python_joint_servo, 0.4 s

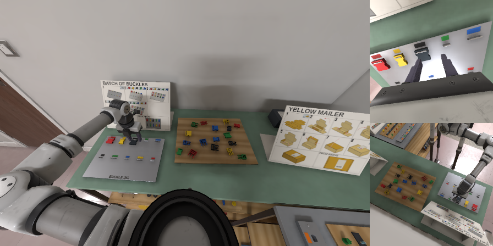R joints -83 93 97 102 88 83 -12, 667 270 60, -1 0 -100, -12 -99 0, 48. Torso joints 632. Base. Camera 250 -2 624, 69 -1 -73, -2 -100 0
arm.servo_j([-1.446, 1.626, 1.690, 1.785, 1.543, 1.451, -0.217])
arm.gripper.move(0.048)
torso.move(0.632)
base.move(0.000, 0.000, 0.000)

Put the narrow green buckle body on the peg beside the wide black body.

arm.servo_j([-1.400, 1.657, 1.675, 2.063, 1.548, 1.445, -0.440])
arm.gripper.move(0.037)
